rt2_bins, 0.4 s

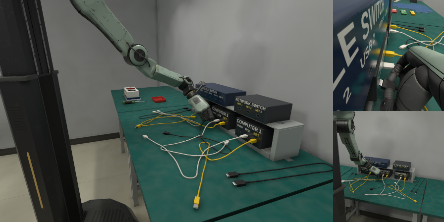R 710 150 835, 48 5 -88, 6 -100 -2, 5, tips 20 39 128, 24 72 131, 8 54 76, -13 52 67. Base. Camera 392 -838 1211, 6 95 -30, 100 -7 -2

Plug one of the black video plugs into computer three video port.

0 129 128 131 127 131 128 255 129 137 122 130 121 122 128 128 129 128 128 128 128 128 128
